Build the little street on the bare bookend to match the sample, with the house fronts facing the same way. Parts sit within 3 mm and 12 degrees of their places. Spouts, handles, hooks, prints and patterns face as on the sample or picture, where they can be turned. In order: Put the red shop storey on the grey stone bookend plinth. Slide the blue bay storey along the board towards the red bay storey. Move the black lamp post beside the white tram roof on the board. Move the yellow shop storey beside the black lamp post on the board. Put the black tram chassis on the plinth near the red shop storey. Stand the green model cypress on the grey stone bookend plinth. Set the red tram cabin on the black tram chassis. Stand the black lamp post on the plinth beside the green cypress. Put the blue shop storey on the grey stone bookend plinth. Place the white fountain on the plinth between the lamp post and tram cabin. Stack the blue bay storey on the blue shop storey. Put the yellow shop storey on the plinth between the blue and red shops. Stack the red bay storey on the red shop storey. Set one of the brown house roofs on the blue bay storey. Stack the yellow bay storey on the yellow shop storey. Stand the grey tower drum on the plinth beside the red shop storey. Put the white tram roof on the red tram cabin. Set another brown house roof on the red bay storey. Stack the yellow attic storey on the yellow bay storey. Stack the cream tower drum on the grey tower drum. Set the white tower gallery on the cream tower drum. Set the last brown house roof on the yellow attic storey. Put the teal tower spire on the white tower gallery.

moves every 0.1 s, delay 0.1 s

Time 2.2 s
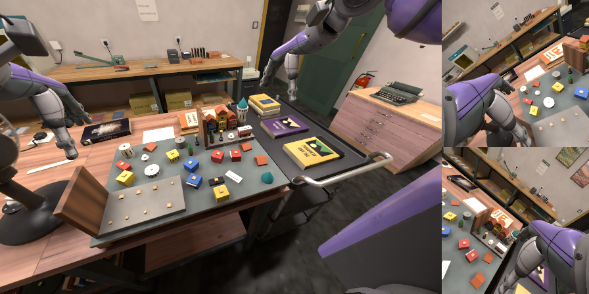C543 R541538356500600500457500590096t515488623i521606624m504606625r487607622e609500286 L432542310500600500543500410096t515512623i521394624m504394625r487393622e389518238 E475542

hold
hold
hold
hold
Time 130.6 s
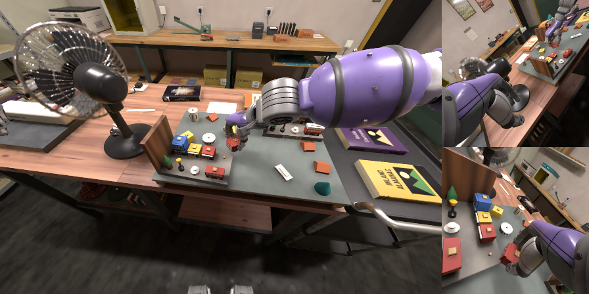C549 R511586335500600501442500581034t515521624i523571625m506570625r490543556e594514293 L394545299500600500452500412030t515476624i524432625m506430625r490460566e377528213 E500549

R483493496499481500500
R483494496499481500500
R482495497500481500500
R482496497500482500500
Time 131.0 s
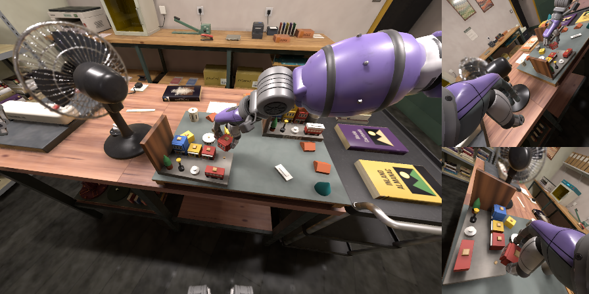C549 R505583334500600500424500565034t515521624i523571625m506570625r490543556e591511294 L394544299500600500452500412030t515476624i524432625m506430625r490460566e377528213 E500549

R482498497500481500500
R483499497500481500500
R483500497500481500500
R483502497500482500500
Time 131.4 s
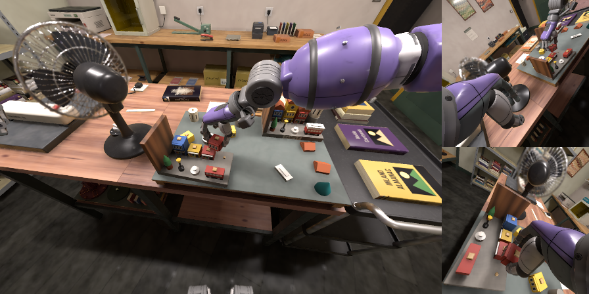C549 R497582332500600500408500540034t515521624i523571625m506570625r490543556e585513298 L394544299500600500452500412030t515476624i524432625m506430625r490460566e377528213 E500549

R485504497500484501500e490510507
R489505498500488501500
R495504499501494500500
hold
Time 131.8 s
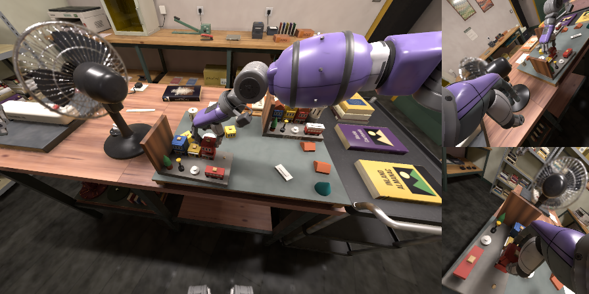C549 R491583331500600500402500521034t515521624i523571625m506570625r490543556e581517300 L394544299500600500452500412030t515476624i524432625m506430625r490460566e377528213 E500549

hold
R500500500499499501500
R501502501498498501500
R501503501
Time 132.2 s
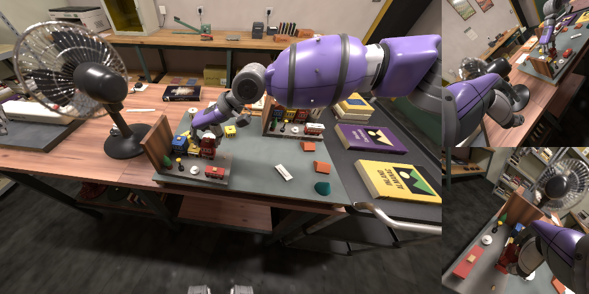C549 R491584331499600500402499519034t515521624i523571625m506570625r490543556e581518301 L394544299500600500452500412030t515476624i524432625m506430625r490460566e377528213 E500549

R501504500499500500500
R500504500
R500507500
R500509500
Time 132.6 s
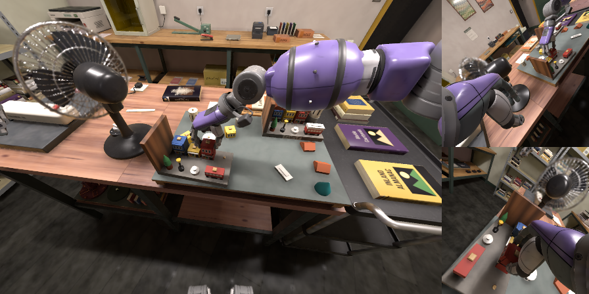C549 R491585331499600498402499519034t515521624i523570625m506570625r490543556e581519301 L394544299500600500452500412030t515476624i524432625m506430625r490460566e377528213 E500549

R500513500
R500511500
hold
hold
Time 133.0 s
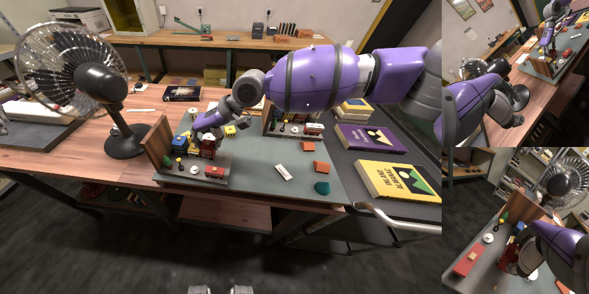C549 R491587332499600499402499519034t515521624i523570625m506570625r490543556e581520301 L394545299500600500452500412030t515476624i524432625m506430625r490460566e377528214 E500549

R500505500t502524494i499489498m500489497
R501501500t500508498i500496499m500496499
R500501500t500499500i500501500m500501500
R500501500t500499500i500501500
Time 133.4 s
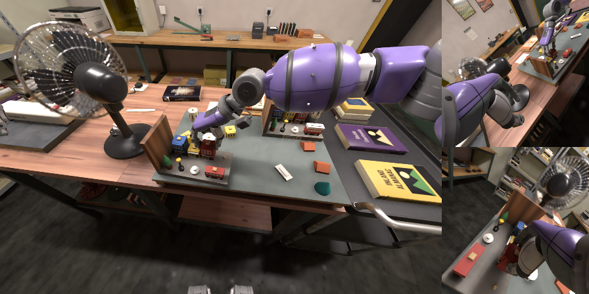C549 R491586331499600499402500519035t515520624i524571625m506571625r490543556e581520301 L394545299500600500452500412030t515476624i524432625m506430625r490460566e377528213 E500549

Rt500499500i500502500m500502500
R501500500t500499500i500502500m500502500
R500499500t500495500i500506500m500506500r500499502
R500498500t500494500i500506500m500506500r500499505
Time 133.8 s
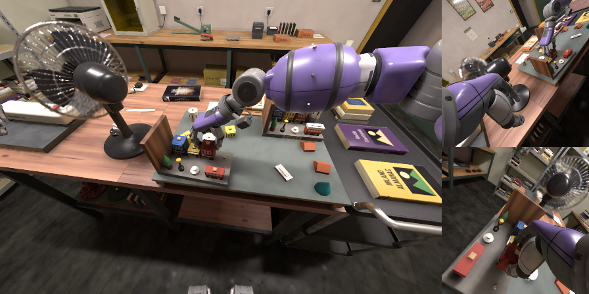C549 R491586331499600498402500519040t515518624i524574625m506574625r490542556e581520301 L394544299500600500452500412030t515476624i524432625m506430625r490460566e377528213 E500549

R500495499t500496500r500498506
R500492499t500499500m500502500r500499506
R500486500t500499500i500502500m500502500r500499505
R501482501m500502500
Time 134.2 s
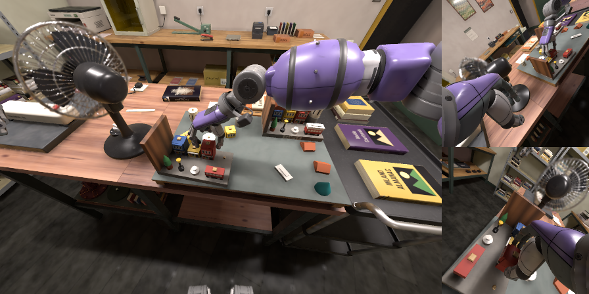C549 R491584331499600498402500519050t515513624i524579625m506579625r490540563e582519301 L394544299500600500452500412030t515476624i524432625m506430625r490460566e377528213 E500549

R506481500r500500502e507489495
R514484498e513490492
R528489497e523495487
R540494496e533501481
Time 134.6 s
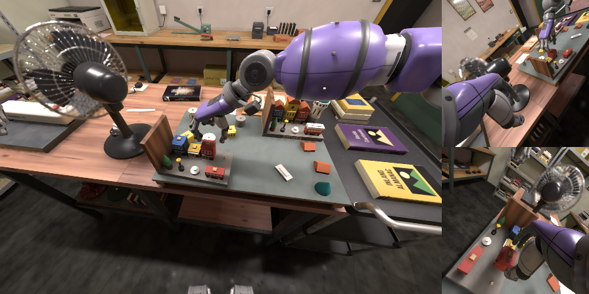C549 R495577331499600499402499519053t515513624i524580625m506581625r490540566e584515299 L394544299500600500452500412030t515476624i524432625m506430625r490460566e377528213 E500549

R550500495500501500500e540506475
R554503494e541509471
R556507494500501500500e540512468
R556509494e536513467
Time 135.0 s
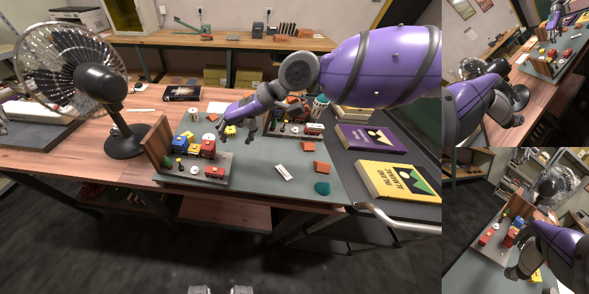C549 R516577329499600499402499520053t515513624i524580625m506581625r490540566e600517289 L394544299500600500452500412030t515476624i524432625m506430625r490460566e377528213 E500549

R556513494e533511465
R556513495500501500500
R556513494
R555515494
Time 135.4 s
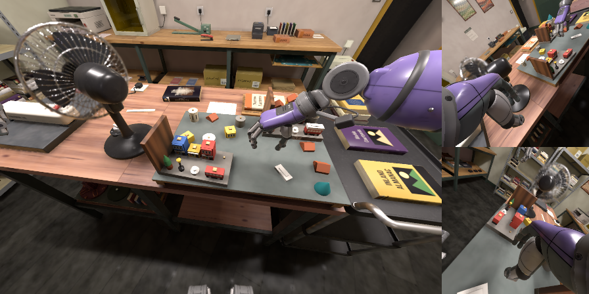C549 R542583326498600500402498521053t515513624i524580625m506581625r490540566e616524271 L394545300500600500452500412030t515476624i524432625m506430625r490460566e377528213 E500549

R555513494500501499500
R555513495
R556512494500501500500
R554510495
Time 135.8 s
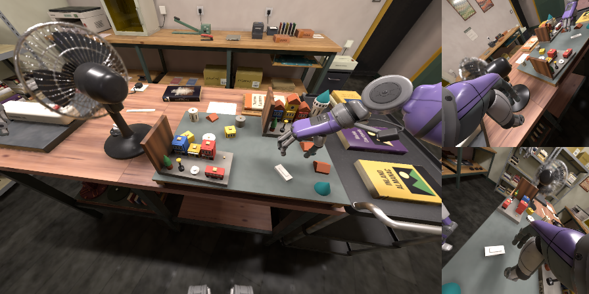C549 R564588324498600500402498522053t515513624i524580625m506581625r490540566e623528258 L394545300500600500452500412030t515476624i524432625m506430625r490460566e377528213 E500549

R553509495
R548508495501500499500
R535507496
R521505498500501500500
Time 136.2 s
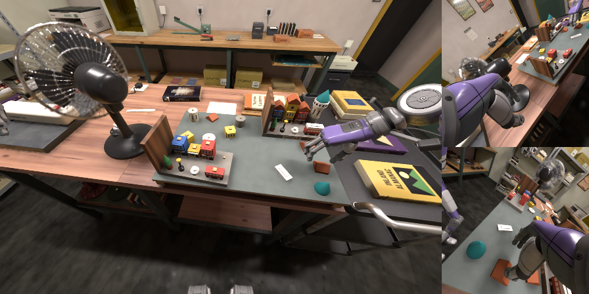C549 R582591322498600501403498523053t515513624i524580625m506581625r490540566e625530251 L394545300500600500452500412030t515476624i524432625m506430625r490460566e377528213 E500549

R509503500
R503501500
hold
hold
R500504501
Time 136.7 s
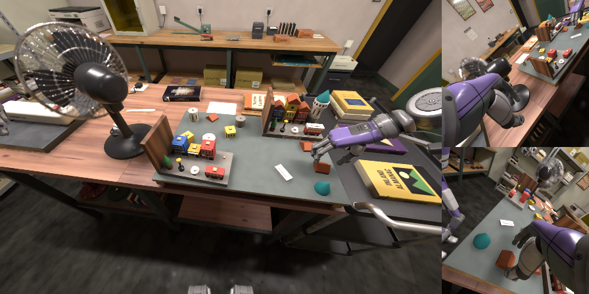C549 R586592322498600500403498523053t515513624i524580625m506581625r490540566e626530249 L394545300500600500452500412030t515476624i524432625m506430625r490460566e377528213 E500549

R500509501
R499514500
R499517500e499500504
R500516500e499499504
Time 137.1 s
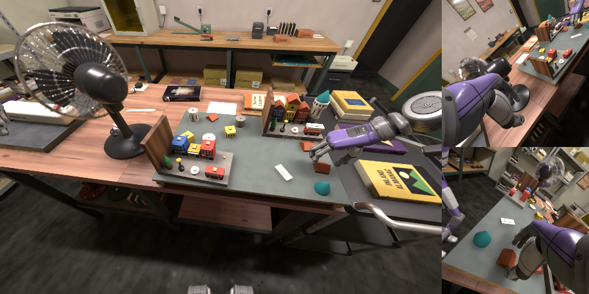C549 R586595322498600500403498523053t515513624i524580625m506581625r490540566e626531250 L394545300500600500452500412030t515476624i524432625m506430625r490460566e377528213 E500549

R500512500t500503500i500497500m500497500
R500508499500501499500t500506500i500495500m500495500
R500503500i500495500m500495500
R500501500500500500500t500504500i500495500m500495500
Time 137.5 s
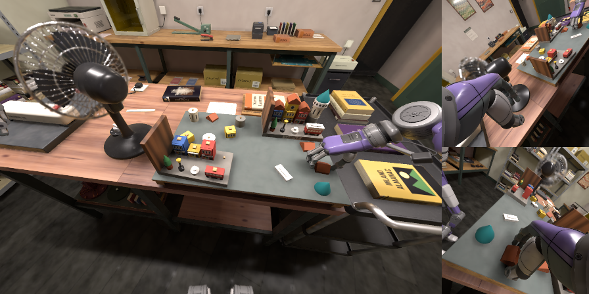C549 R586600322499600500403499524045t515517624i524577625m506577625r490540566e625531251 L394545299500600500452500412030t515476624i524432625m506430625r490460566e377528213 E500549

Rt500503500i500495500m500495500
Rt500503500i500496500m500495500
Rt500503500i500496500m500495500
R500498500t500504500i500498500m500498500
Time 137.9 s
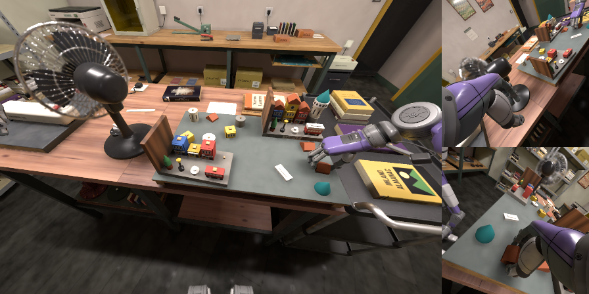C549 R586600322498600500403498524038t515519624i524572625m506572625r490540566e625531251 L394545299500600500452500412030t515476624i524432625m506430625r490460566e377528213 E500549

R499495500t501517497i499493499m500494498r500500498
R495493501500502500500t502528492i499488497m499488495r500500497
R488492502500505500500t503531490i498486496m499486494r500500497
R475491503500510500500t503531490i498483495m499483494r500500497
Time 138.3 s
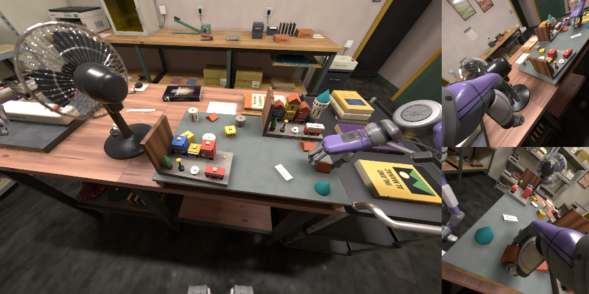C549 R585599322498600500403498525035t515521624i524571625m506571625r490540564e626530251 L394545299500600500452500412030t515476624i524432625m506430625r490460566e377528213 E500549

R463489504500514500500r500500497
R454489505500517500500r500500497
R450488506501518500500t502531490m500484495r500501497
R449488506501519501500e495493516
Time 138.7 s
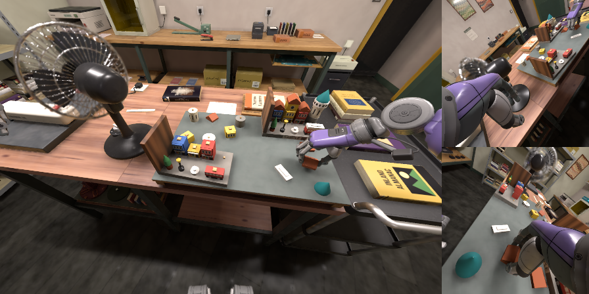C549 R572595324499600501409499541034t516522624i523571625m506570625r490540560e625530251 L394545299500600500452500412030t515476624i524432625m506430625r490460566e377528213 E500549

R448487506500519501500r500501497
R449487506500519501500
R450486507500520501500
R450486507500520501500m499484494r500501499
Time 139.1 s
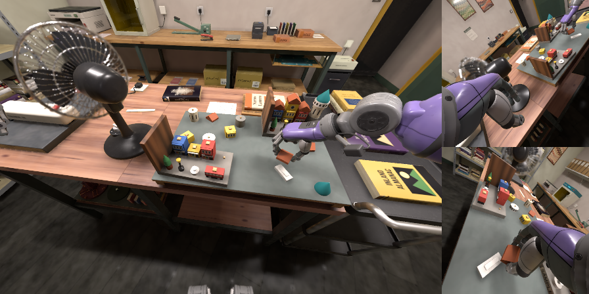C549 R548589326499600502425498566034t515522624i524571625m507571626r490542557e621525264 L394544299500600500452500412030t515476624i524432625m506430625r490460566e377528213 E500549

R450485507500520500500
R449485507500520500500e468489546
R448484507500520501500e462488547
R449485506500519501500e456489545
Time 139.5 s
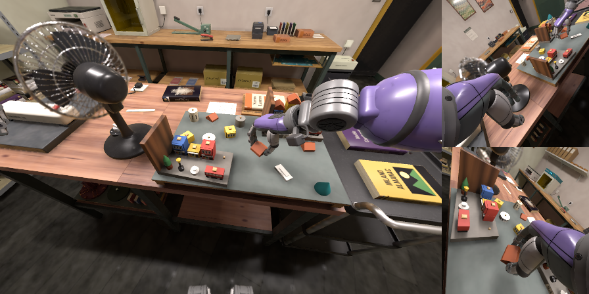C549 R529584329500600501443499582034t515522624i524571625m506571626r490543556e612523278 L394544299500600500452500412030t515476624i524432625m506430625r490460566e377528213 E500549

R449486506500519500500e449490544
R449487506501519500500e443490540
R450490506501519500500e439492535
R450492506500519500500e437493529
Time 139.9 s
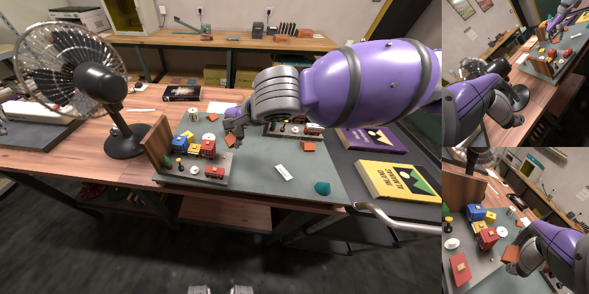C549 R506577331500600502471498596034t515522624i524571625m506571626r490543556e585517299 L394544299500600500452500412030t515476624i524432625m506430625r490460566e377528213 E500549

R450495506500519500500e435494523
R449496507501519501500
R449500506500519500500
R452502506500518500500
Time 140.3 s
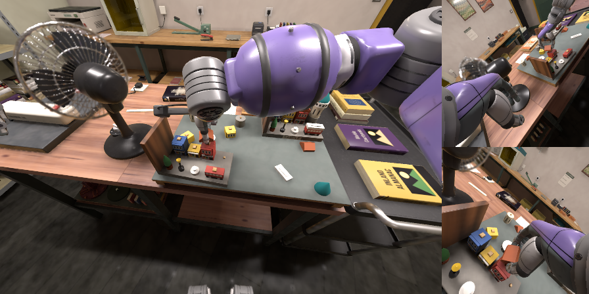C549 R485575334500600502498498600034t515522624i524571625m506571626r490543556e557517307 L394545299500600500452500412030t515476624i524432625m506430625r490460566e377528213 E500549

R457504505501516500500
R469506503501511500500
R480507502501507500500e474515499
R492505501e490514500
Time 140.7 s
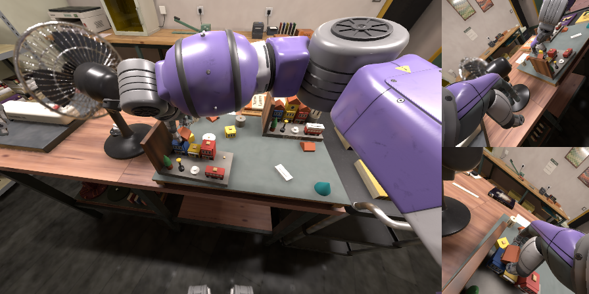C549 R470577336501600502517498599034t515522624i524571625m506571626r490543556e541519307 L394545299500600500452500412030t515476624i524432625m506430625r490460566e377528213 E500549

R497503500500501501500e497507500
R500500501
hold
hold
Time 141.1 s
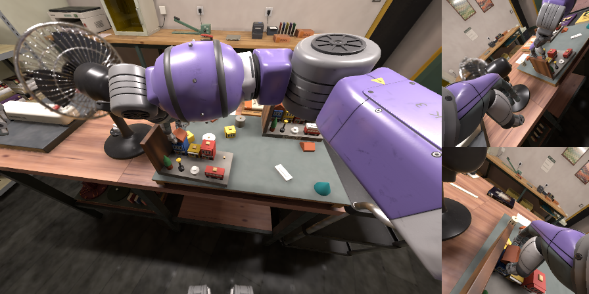C549 R468578336500600502520498598034t515522624i524571625m506571626r490543556e538523307 L394545300500600500452500412030t515476624i524432625m506430625r490460566e377528213 E500549

hold
R500500500500500499500e499504501
R500501500e498507501
R500503500500500499500e499510501
R499502500e500508500
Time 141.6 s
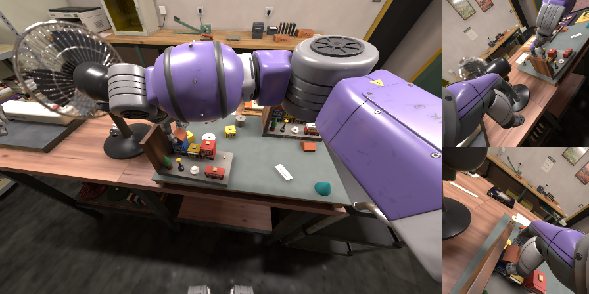C549 R468578336501600502520498598034t515522624i524571625m506571626r490543556e538524307 L394544299500600500452500412030t515476624i524432625m506430625r490460566e377528213 E500549

R500505500e500508500
R500506500
R500510500
R500512500
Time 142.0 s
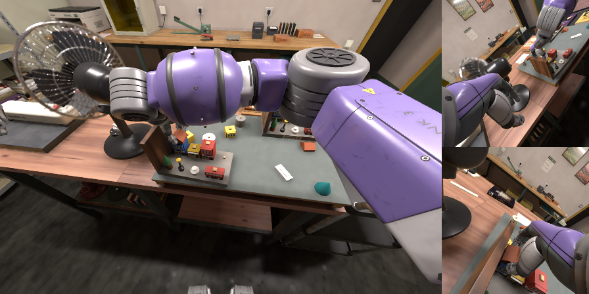C549 R468580336502600502520498598034t515522624i524570625m506571625r490543556e538527307 L394544299500600500452500412030t515476624i524432625m506430625r490460566e377528213 E500549

R501510499
hold
hold
hold
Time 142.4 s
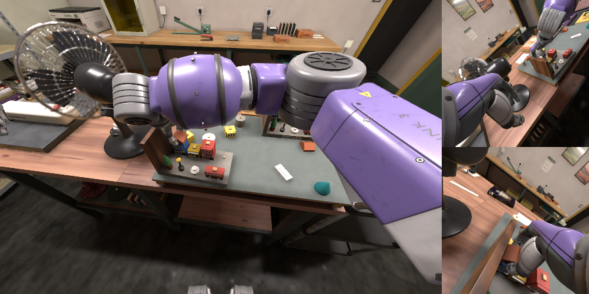C549 R468581336501600503520497598034t515521624i523570625m506570625r490543556e538528307 L394545299500600500452500412030t515476624i524432625m506430625r490460566e377528214 E500549

R500505500t502524493i499488497m499488496
R500502500t500508499i500496500m500496499
R500501499t500499500i500501500m500501500
Rt500499500i500501500
R500501499t500499500i500502500m500501500
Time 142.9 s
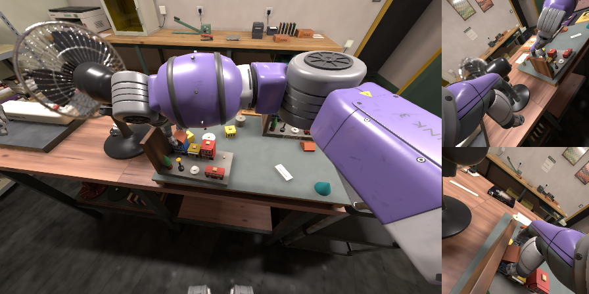C549 R468581336502600502520497598037t515519624i524572625m506572625r490543556e538528307 L394544299500600500452500412030t515476624i524432625m506430625r490460566e377528213 E500549

Rt500498500i500502500m500502500
R500499500t500495500i500506500m500506500r500499502
R500498500t500497500i500504500m500504500r500499504
R500495500t500494500i500508500m500507500r500499505
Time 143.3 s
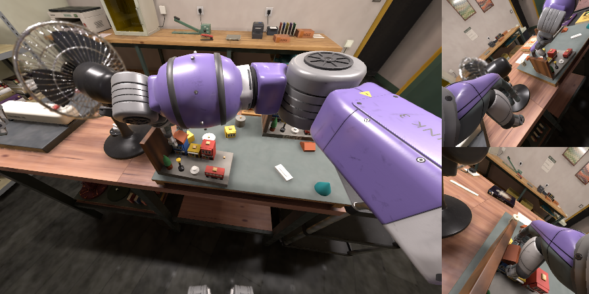C549 R468580336502600502520498598046t515516624i524577625m506577625r490542558e538528307 L394544299500600500452500412030t515476624i524432625m506430625r490460566e377528213 E500549

R500491500i500505500r500499506
R500485500t500497500i500503500r500499505
R501480501r500499504
R505482503500498500500
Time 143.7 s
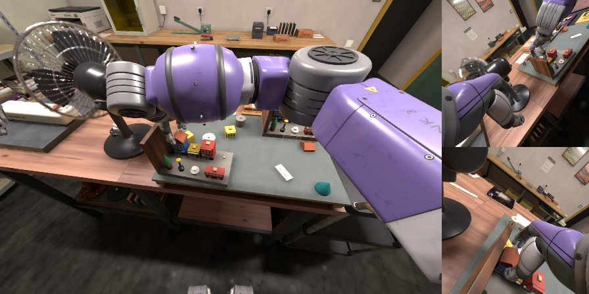C549 R468575336502600502520498598055t515512624i524582625m506582625r490540565e538525307 L394544299500600500452500412030t515476624i524432625m506430625r490460566e377528213 E500549

R511489506500497500500
R521497513500495500500r500500501e526495502
R531503519499493500500e536498502
R536509522499491500500e542504501
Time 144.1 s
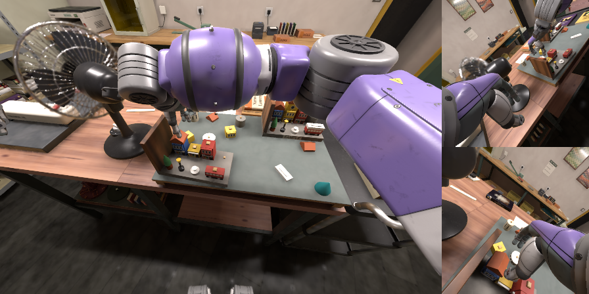C549 R476572341501600502513498599055t515511624i524582625m506582625r490540566e548523308 L394544299500600500452500412030t515476624i524432625m506430625r490460566e377528213 E500549

R538514522499490501500e543508499
R538518522499490501500
R538520522500491500500
R538522523500491500500
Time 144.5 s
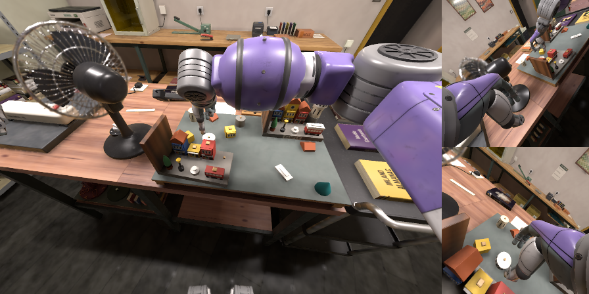C549 R490578349501600501501499600055t515511624i524582625m506582625r490540566e561525307 L394544299500600500452500412030t515476624i524432625m506430625r490460566e377528213 E500549

R538522523499491500500
R537520523499491501500e532508490
R535518521499491501500
R527514516500493500500
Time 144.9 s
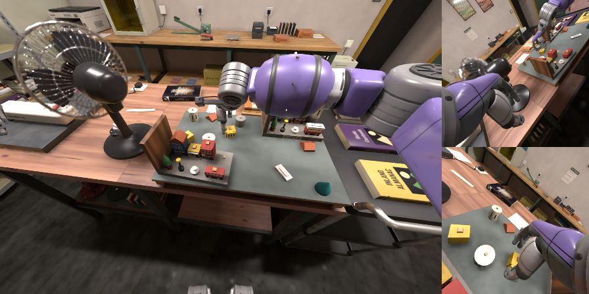C549 R507587359500600500486500599055t515511624i524582625m506582625r490540566e579531302 L394544299500600500452500412030t515476624i524432625m506430625r490460566e377528213 E500549

R516511509500496500500
R507507504
hold
hold
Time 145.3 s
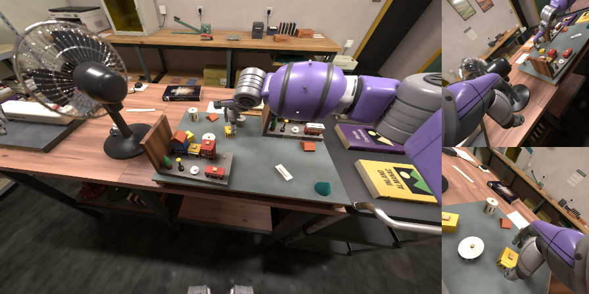C549 R511590362500600500482500598055t515511624i524582625m506582625r490540566e582533301 L394544299500600500452500412030t515476624i524432625m506430625r490460566e377528213 E500549

hold
R500503500
R500508500
R500514500
R500516500
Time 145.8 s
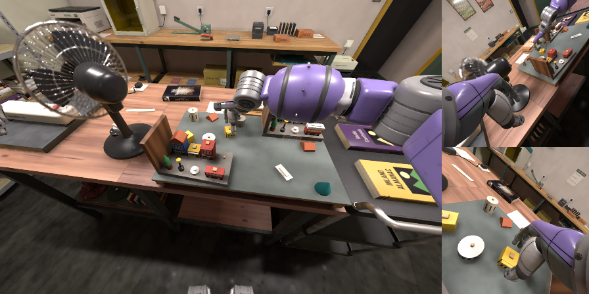C549 R511593362500600500482500598055t515511624i524582625m506582625r490540566e581534301 L394544299500600500452500412030t515476624i524432625m506430625r490460566e377528213 E500549

R500514500
R500510500t500503500i500497500m500497500
R500507500t500505500i500495500m500495500
Rt500505500i500495500m500495500
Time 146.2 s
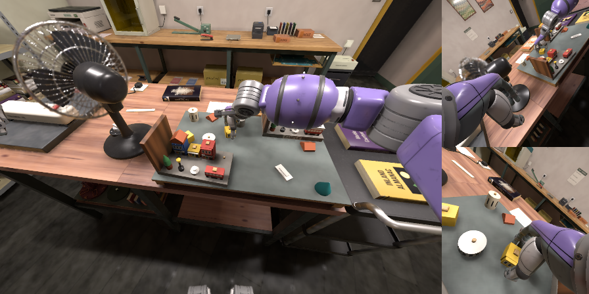C549 R511598362500600500482500598052t515513624i524580625m506580625r490540566e581536301 L394544299500600500452500412030t515476624i524432625m506430625r490460566e377528213 E500549

Rt500504500i500495500m500495500
R500500500t500504500i500495500m500495500
Rt500504500i500495500m500495500
Rt500504500i500495500m500495500
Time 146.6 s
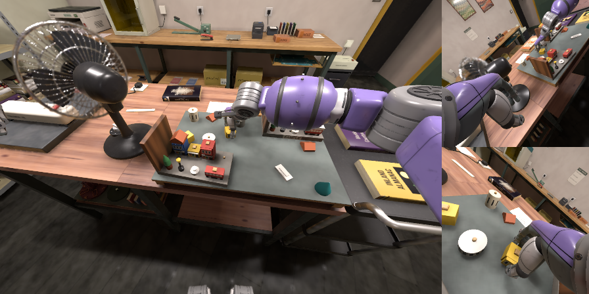C549 R511598362500600500482500598040t515518624i524573625m506573625r490540566e581537301 L394544299500600500452500412030t515476624i524432625m506430625r490460566e377528213 E500549

R500496500t500505499i500498499m500497499
R499491500t502520496i499492498m500492497r500500498
R496483496500502500500t503534490i498485496m499486494r500500497e498488502
R490477491500504500500t504537487i498483495m499483493r500500497
